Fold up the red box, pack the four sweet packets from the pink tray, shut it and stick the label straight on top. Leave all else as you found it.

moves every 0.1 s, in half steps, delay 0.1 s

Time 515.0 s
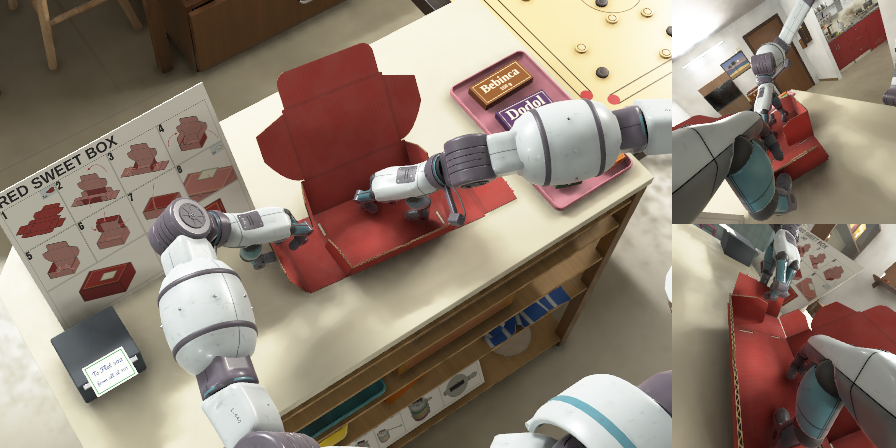C559 R530906498497600509402495521033t522521637i523596640m508554593e670835503 L479896470528595514415531457013t524467633i526421635m509446593e483852355

L493514500505500489500t500499500i500501500m500500501
L494512501503500492500t500497500i500502500m500500501
Lt500496501
L498506503501500498500t500495500
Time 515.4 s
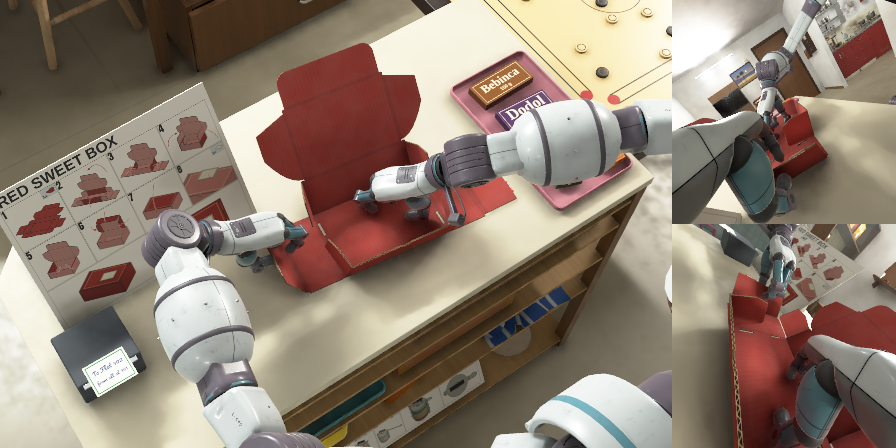C559 R530906498497600509402495521033t522521637i523596640m508554593e670835503 L479898470534592517418538458010t524464633i526423635m509446593e484854356

Ri500507505 Lt500496500
Rt499500500 Lt500496499i501504500
Rt500500501 Lt500501500
Rt501499502i500507504 Lt500502500i501504501
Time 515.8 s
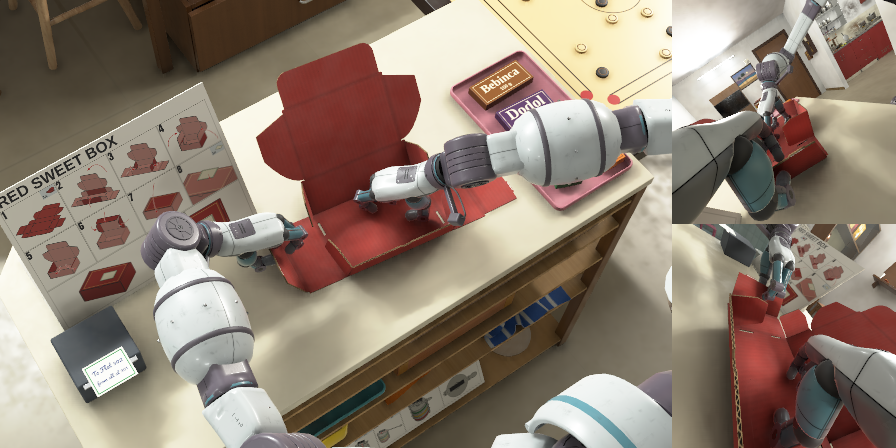C559 R530905498497600509402495521033t522521637i523596641m508554593e670835503 L479898470534592518418539458004t524460633i527425635m509446593e484854355

Li500504500
Li500505500
Rt502498502 Li500505500
Li500505500
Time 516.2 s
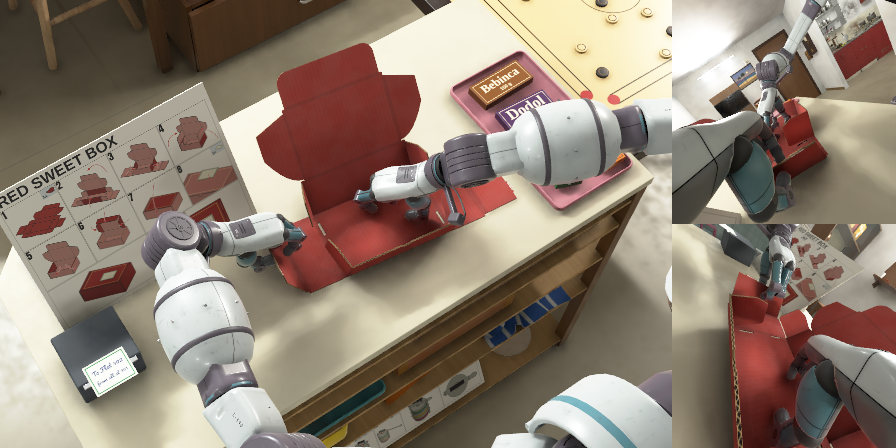C559 R530905498498600509402496521033t522522638i523596641m508554593e670835503 L479898470534592518418539458004t524462633i527431635m509446593e484854355

Rt502497502 Lt501493498i501503498m500500498
Lt501487496i502508495m500501496
Rt503497502 Lt500498500i500500501m499500500
Rt503496502 Lt500495498i500504499m500500499
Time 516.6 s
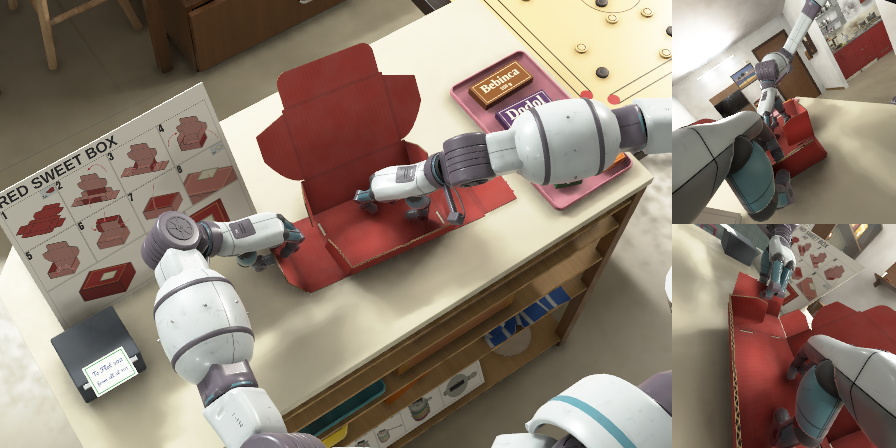C559 R530905498498600509402496521033t522522638i523596641m508554593e670835503 L478898470534592518418539458000t524458632i529437633m509445591e484854355

Ri500507503 Lt501488495i501509495m500500496
Lt502483492i503513491
Rt504495502 Lm500500496
Lt502482491i500515490m500500496
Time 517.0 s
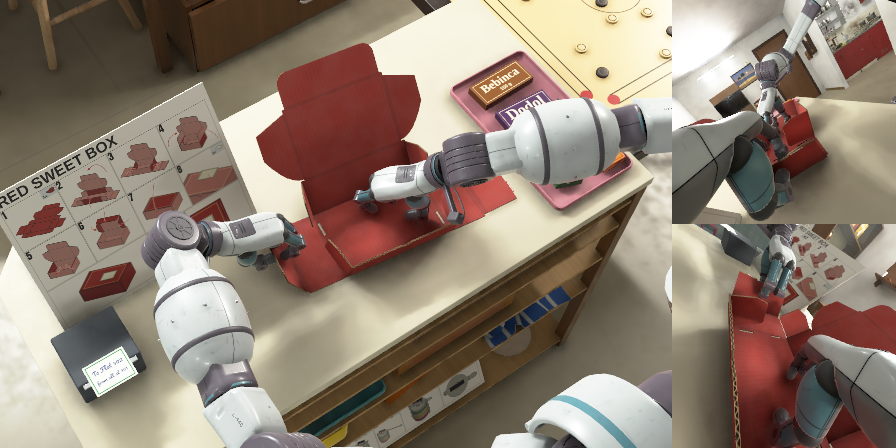C559 R530905498499600509402497521033t522522638i523596641m508554593e669835503 L479898470534592518418539458000t524457632i530438634m508444589e484854355

Rt504494503
Ri499507503 Lt503482492m500500496
hold
hold
Rt504493503 L498498506497500505500m500500496
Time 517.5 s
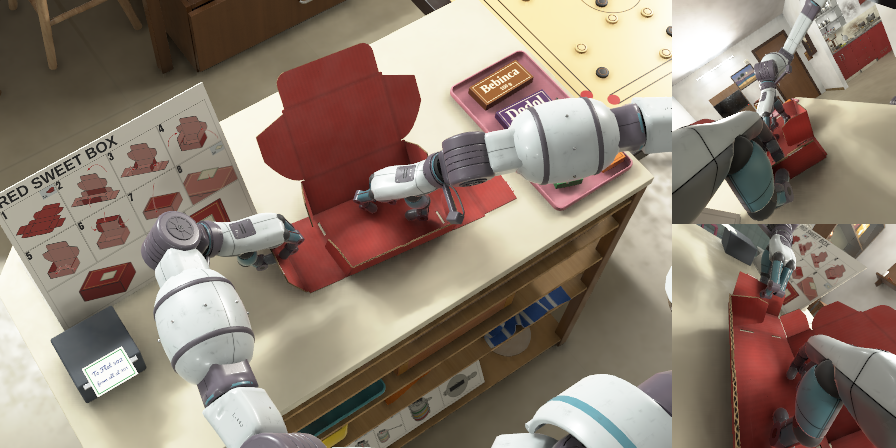C559 R530905498499600509402497520033t522522639i523596641m508554593e669835503 L479898470534592518418539459000t524457633i528438634m508443585e484854356

Rt504493502 L503490509493500510500
L509476511489498519500
L515468513486498527500
Rt504493502 L520460516484500530500e477462499
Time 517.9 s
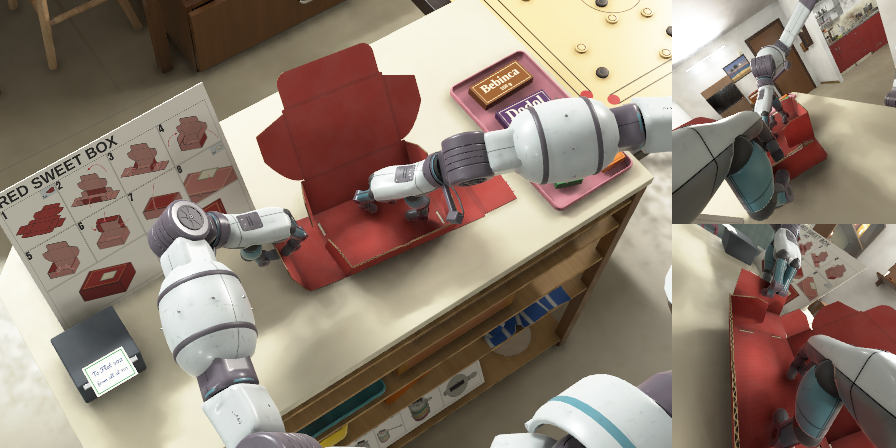C559 R530905498499600509402497520034t523521639i523596641m508554593e669835503 L480894471522597512414525456000t524457633i528439634m508442583e482851355

Ri499508502 L524460519486500527500e478462507
Rt504494501 L527460521488498521500
L530464520491498516500
L535468524492500512500
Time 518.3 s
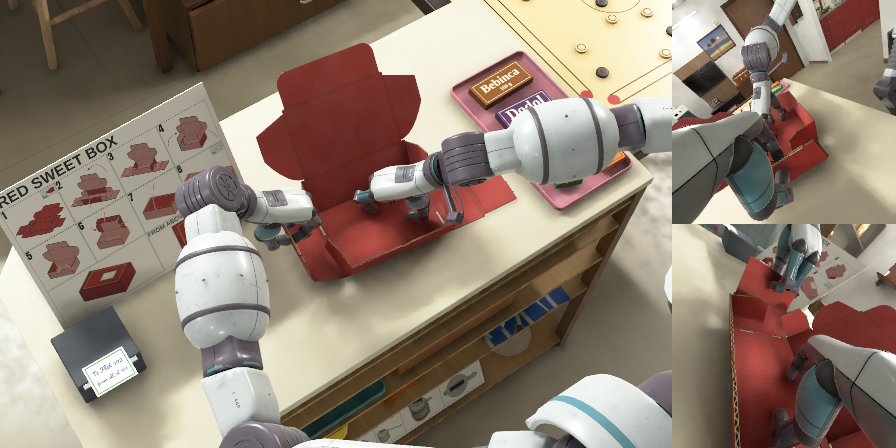C559 R530905498499600509402498520034t523521638i523596640m508554593e669835503 L486885474506600504411507455000t524458633i528439634m508442583e479844357

Rt503495502 L539472524493500510500
L544478528493500510500
Rt502495501 L546484529493500510500
L548492528494498508500
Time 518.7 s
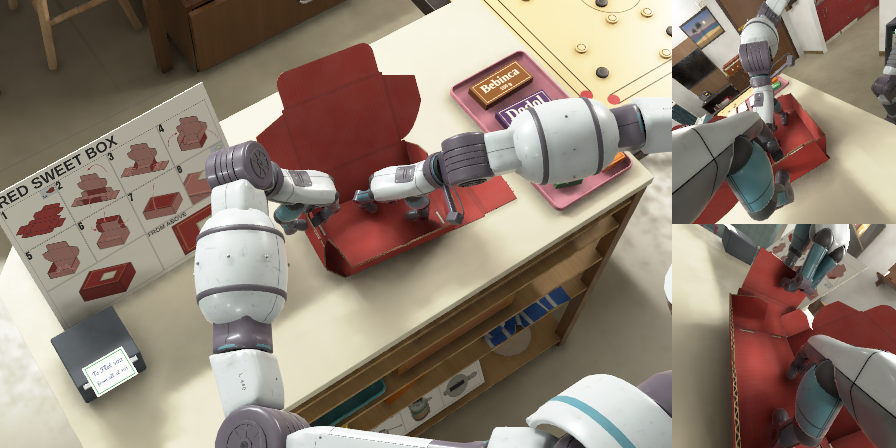C559 R530905498499600509402498521034t523521638i523596640m508554593e669835503 L494880478497600499411497455000t524458633i529440634m508441582e479842362

Rt502496501i500507504 L547498527495498507500
Rt501497501i499507504 L537502523497500505500t504480490i503512491m500501498
L526506518498500503500
Rt501498500
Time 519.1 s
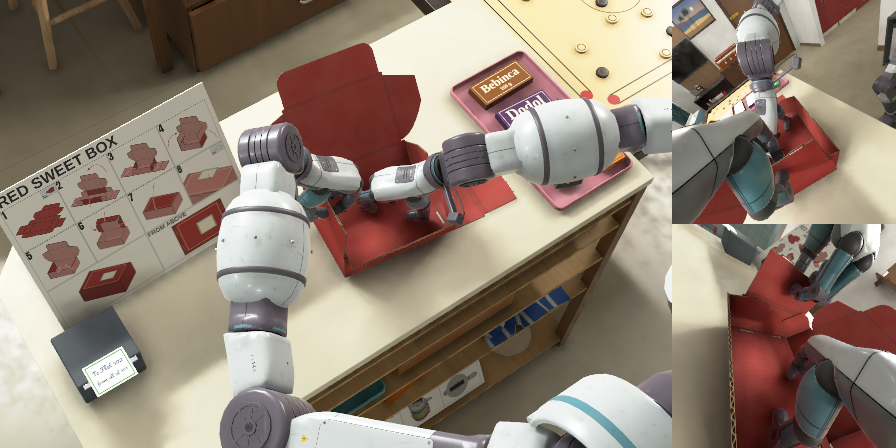C559 R530905498499600509402497521035t523520637i523596640m508554593e669835503 L502878482492600497411491456000t524458633i529440634m508441581e480842368

L502506504
Rt500498500 Lm501502499
Rt500499501
hold
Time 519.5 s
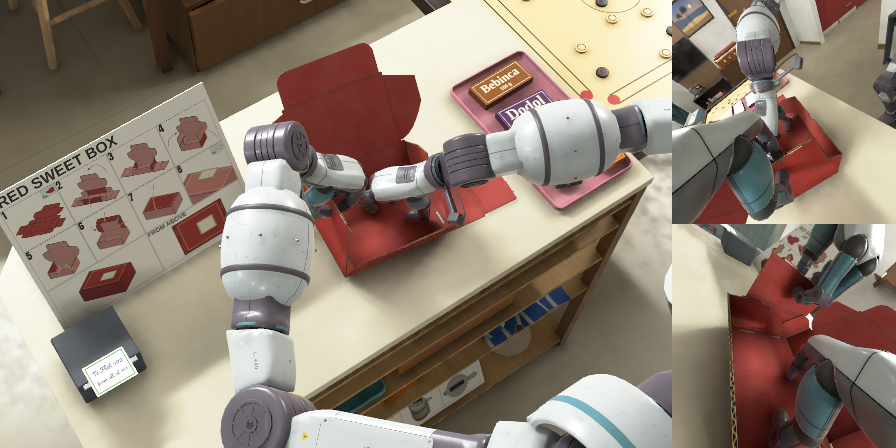C559 R530906498498600509402496521035t523520637i523596640m508554593e670835503 L502878482491600497411491455000t524458633i528439634m509442579e480842368

Rt500500501i499507505 L498506503m500502499
hold
Rt499500500 L496506502499500497500t502490495i502507495m500501500
L491506499501500496500t500501500i500501500m500499501
L483504496502500494500i500499500
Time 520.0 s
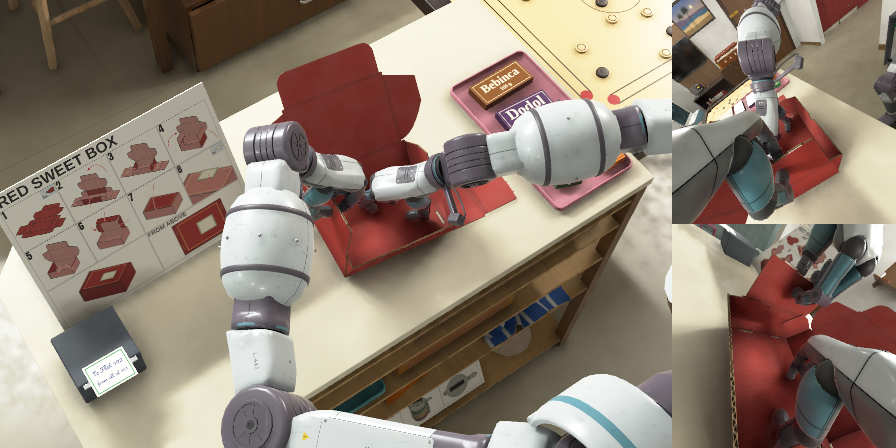C559 R530905498497600509402496521034t522520637i523596641m508554593e670835503 L502878482493600497411492455000t524458634i528439635m509443579e480842367

L475502490503500492500t500501500
L470498487505500489500i500499500
L467498487505498489500t501501499i500499500m500500501
L466502486506498487500t500505500i499495501e494500474
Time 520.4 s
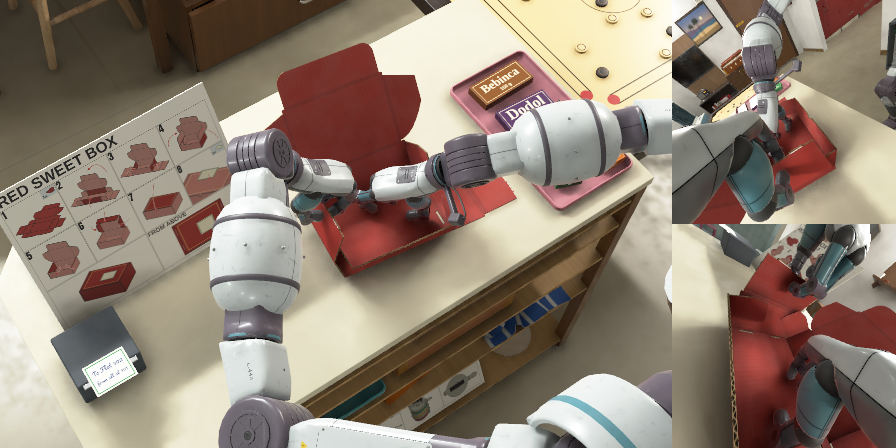C559 R530905498497600509402495521034t522520637i523596641m508554593e670836503 L497877479499600500411499455000t524460634i528437635m509442580e479843363

L463504484507500483500t500508500i498487500m500501506e495502472
L455504481510500478500t500509500i498484500m500501506
Rt501500501i500507504 L452510479514500473500t500509500i498485500m499501507
L447510478516500470500t500509500i498488500m499501506
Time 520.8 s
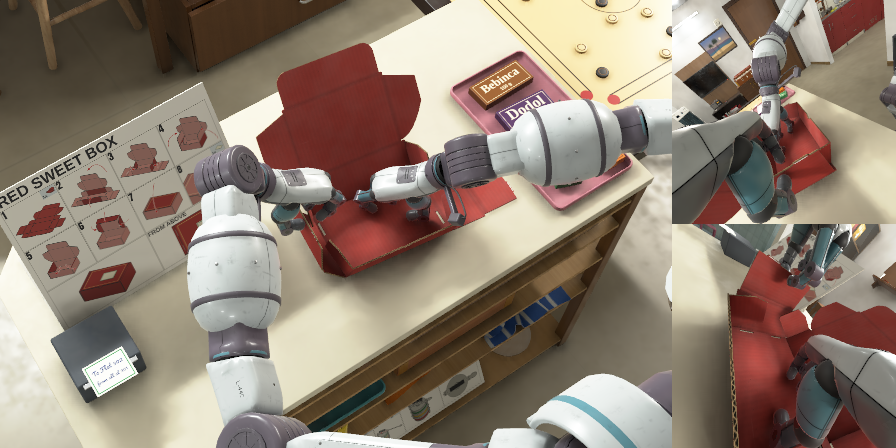C559 R530905498497600509402495521034t522521637i523596641m508554593e670835503 L490877475513599507412515455018t524470633i526421635m509444586e479844357

L445512477515500467500t499510505i499489500m500501505
Rt502499501i500507503 L447512478515500467500t497510511i499490501m500502504
L450512478514500469500t496509514i498491505
L449510479516500470500t497503507
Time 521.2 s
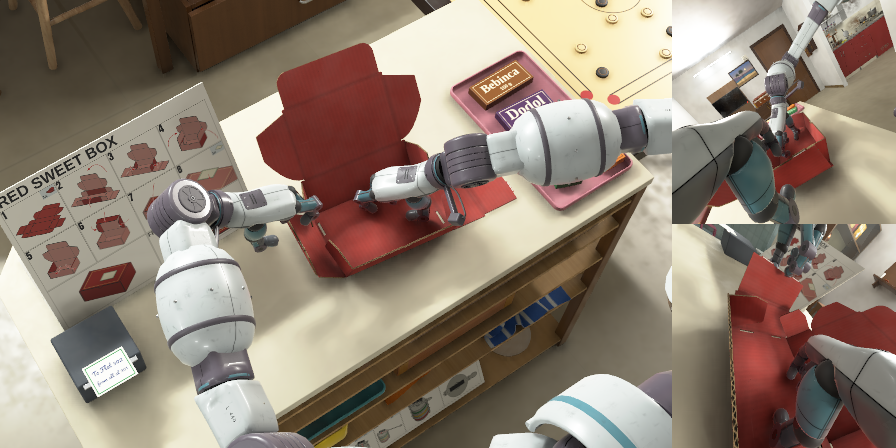C559 R530905498498600509402496521034t522521638i523596641m508554593e670835503 L481878470535592519418540458036t521482644i524407638m508446592e481849353

L449510479514500469500t499500500i499497503
L456520482513500470500
Rt502499501 L467532487511502476500t501499496e508512513
L483552496507502486500t503498496e510514514
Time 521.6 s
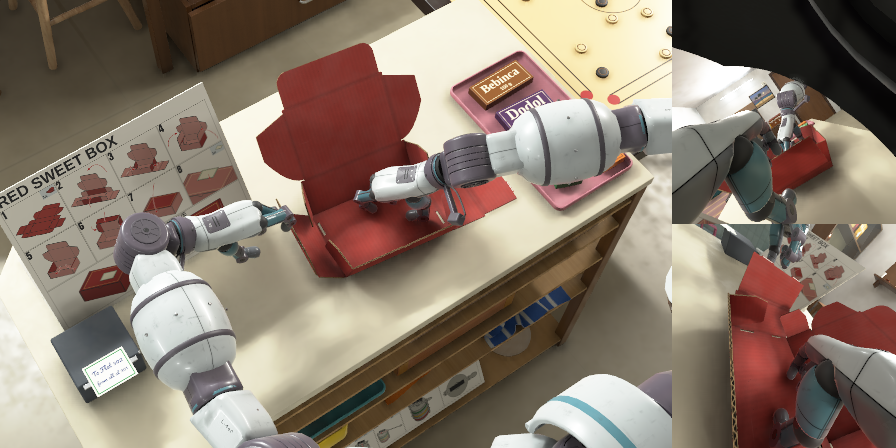C559 R530905498498600509402496521034t522521638i523596641m508554593e670835503 L473880466553580528428559464037t521482644i523404641m508446593e483852354

L495566504502500494500t503498495e514516515
Ri500506503 L512572511
Rt503500501 L523562516
L535544524500500500500
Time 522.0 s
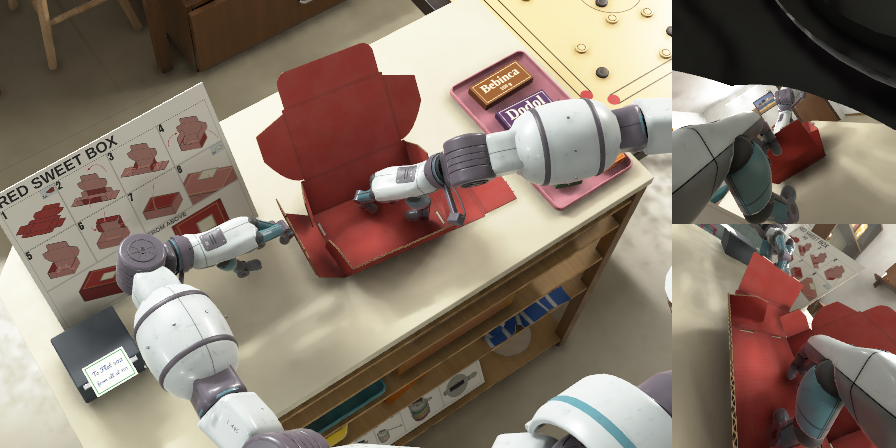C559 R530905498498600509402496521034t522521638i523597640m508554593e670835503 L475892467555578528430562464035t524480639i523404641m508446593e486856357

L547526530501500498500
Ri500505504 L555514533501500496500
L553506532501500496500
L547500530502500497500e510514500
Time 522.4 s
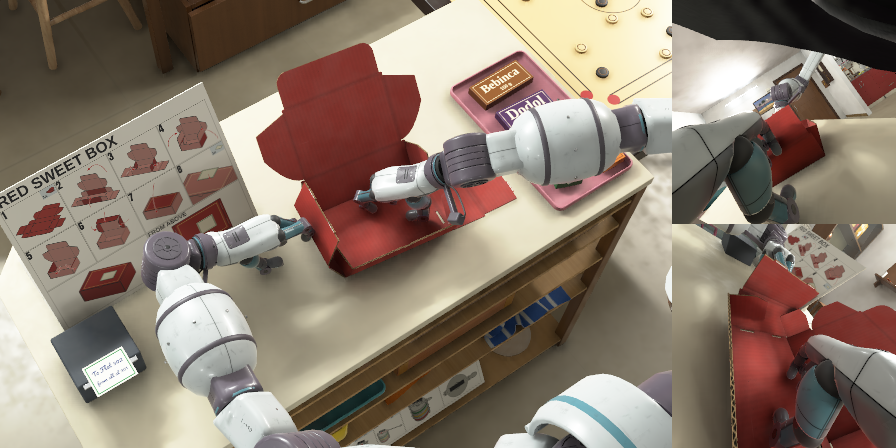C559 R530905498498600509402496520034t523521638i523597641m508554593e670835503 L486895473557577529431564465034t524480639i523405640m508446593e490861358

Rt502499501 L542494527503500495500
L533484523
L528476519
L521476515i500498501
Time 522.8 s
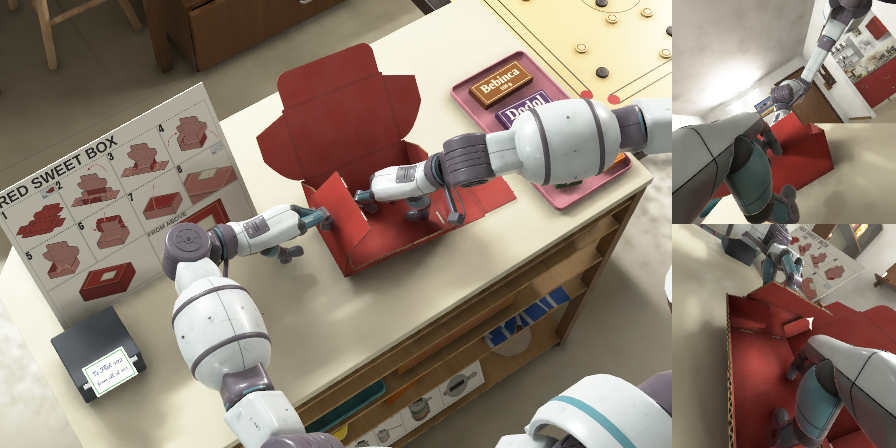C559 R530905498498600509402496521034t523521638i523596641m508554593e670835503 L494891477558576530433565466034t524480639i523406640m508446593e491863358

Rt501499501 L516484511
L509492508
Li499498501
hold
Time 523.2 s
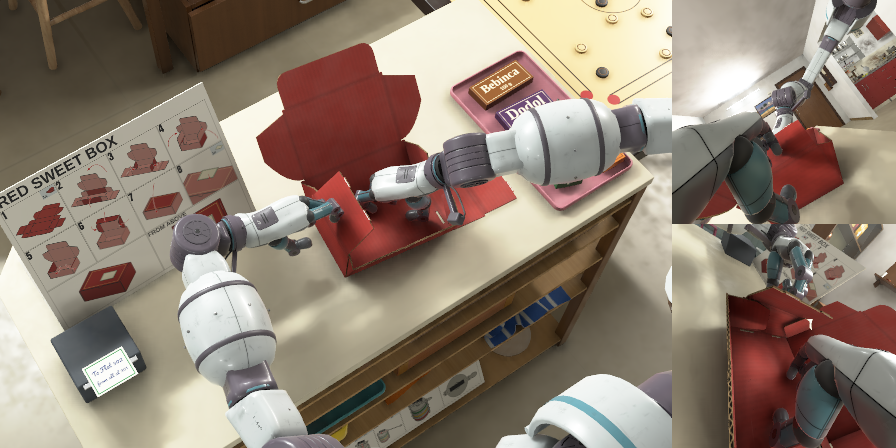C559 R530905498498600509402496521034t523521638i523596641m508554593e670835503 L497888478558576530433565466034t524480639i523404641m508446593e491863358

Li499498500
Rt500499501i499505504
Ri500505503
hold
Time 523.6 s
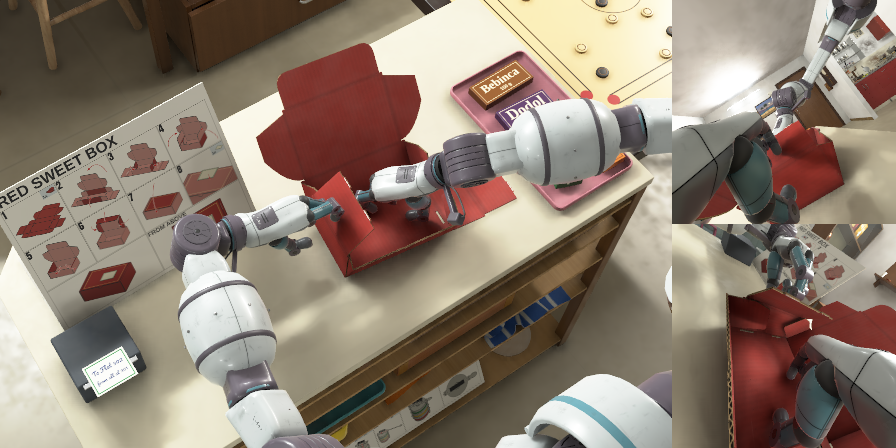C559 R530905498498600509402496521034t522521638i523596641m508554593e670835503 L497888478558575530433566466035t524480639i523403641m508446593e491863358

hold
L498508506
Rt500499501
Ri500504503
Li500501500
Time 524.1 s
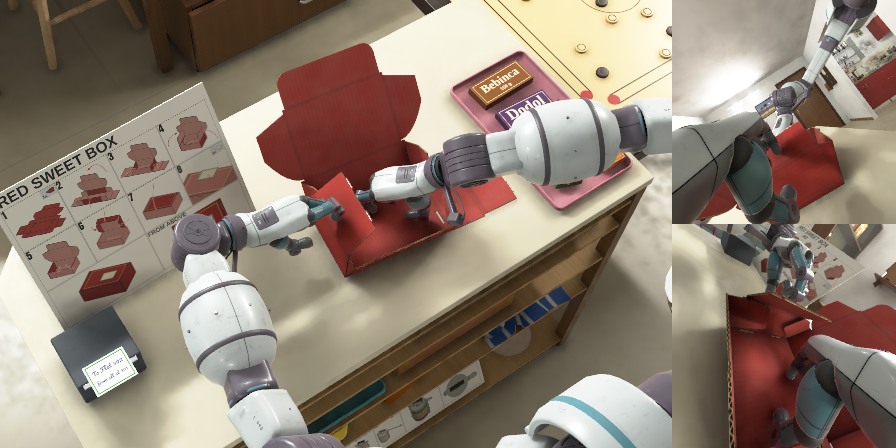C559 R530905497498600509402496521034t522521638i523596641m508554593e670835503 L497888478558575530433566466035t524480639i523403641m508446593e491863358

Rt499499501
R503536499
R503526499
R504512501t500501497i500500499
